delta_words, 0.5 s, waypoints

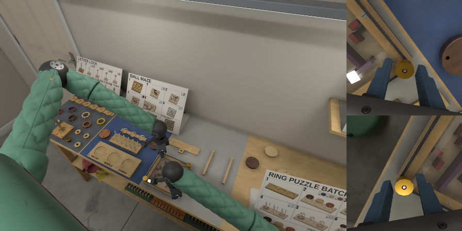R -28 937 373, 0 100 0, -26 0 97, 35. L -99 937 599, 0 100 0, -22 0 98, 35. Base. Camera 989, -3 73 69, 100 4 0

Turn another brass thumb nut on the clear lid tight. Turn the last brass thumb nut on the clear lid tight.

R right 1 ccw 64 L away 1 ccw 64 B500500500
